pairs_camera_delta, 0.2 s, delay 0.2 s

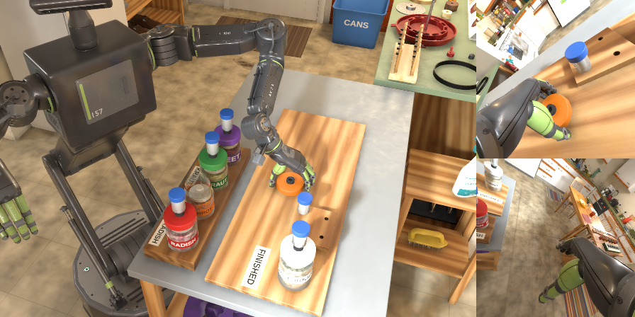R -443 111 930, 0 73 68, 65 51 -56, 96, tips 15 -12 123, 21 106 124, 4 106 125, -13 107 122, -28 104 102. L 150 78 1339, 1 74 68, -99 -9 11, 88, tips 15 4 124, 21 -97 125, 4 -100 125, -13 -97 122, -28 -96 107. Base. Camera 991, 0 -74 -68

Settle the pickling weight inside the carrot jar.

R: position x=+0 y=+0 z=+0 | L: position x=-1 y=-10 z=-8 grip=+1 thumb thumb_x=+0 thumb_y=+0 thumb_z=+0 index index_x=+0 index_y=-2 index_z=+0 middle middle_x=+0 middle_y=+2 middle_z=+0 ring ring_x=+0 ring_y=-2 ring_z=+0 little little_x=+0 little_y=-3 little_z=-2 | base forward=+0 left=+0 turn_left=+0.0
